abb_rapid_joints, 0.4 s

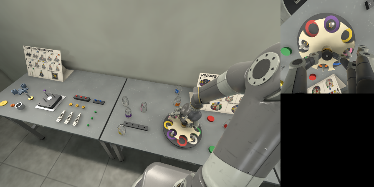R joints 14 22 13 128 -16 35 -59, 474 -11 125, 2 2 -100, 59 81 3, 28, tips 0 -27 176, 30 104 173, 0 24 178, -30 100 174. Torso joints 747. Base. Camera 16 176 855, 64 17 -75, 25 -97 0
MoveAbsJ [13.9,21.5,12.9,128.5,-16.0,34.5,-58.7], vmax, fine, tool0;
g_MoveTo 27.7;
Set_thumb [0.0,-27.3,175.8];
Set_index [30.3,103.7,173.0];
Set_middle [0.0,23.7,178.0];
Set_ring [-30.3,99.7,174.5];
Set_torso [747.3];
Set_base [0.0,0.0,0.0];

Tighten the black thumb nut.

MoveAbsJ [1.7,20.7,0.3,129.2,-8.6,33.1,-14.6], vmax, fine, tool0;
g_MoveTo 13.0;
Set_thumb [0.0,-17.3,172.6];
Set_index [30.3,108.3,170.5];
Set_middle [0.0,9.8,173.0];
Set_ring [-30.3,97.5,175.6];
